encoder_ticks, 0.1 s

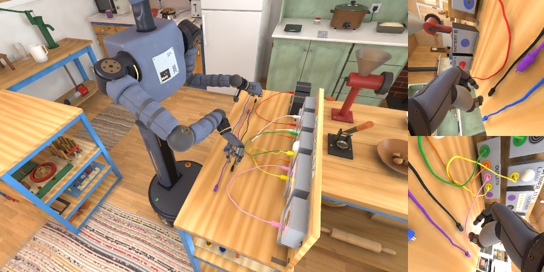R joints 62 4 -112 92 17 -104 74, 466 -31 915, 17 -64 -75, 97 23 3, 10, tips 15 29 124, 15 64 125, 6 44 74, -10 40 66, -21 39 59. L joints -25 13 21 118 -19 -58 -4, 333 515 915, -12 64 -76, -97 -23 -3, 9, tips 15 -30 124, 16 -64 124, 6 -44 74, -10 -40 65, -22 -39 59. Torso joints 845. Base. Camera 743 -581 1691, -44 56 -70, 82 56 -7
2759,2092,775,3091,2243,864,2891,10,15,29,124,15,64,125,6,44,74,-10,40,66,-21,39,59,1764,2192,2292,3389,1835,1390,2006,9,15,-30,124,16,-64,124,6,-44,74,-10,-40,65,-22,-39,59,845,0,0,2048

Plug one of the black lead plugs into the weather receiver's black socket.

2718,2029,740,2977,2216,836,2852,10,15,27,124,15,66,125,7,44,75,-10,40,66,-21,39,60,1769,2181,2226,3323,1648,1423,2096,0,16,-41,121,17,-54,121,6,-44,72,-10,-40,64,-21,-39,58,846,0,0,2048
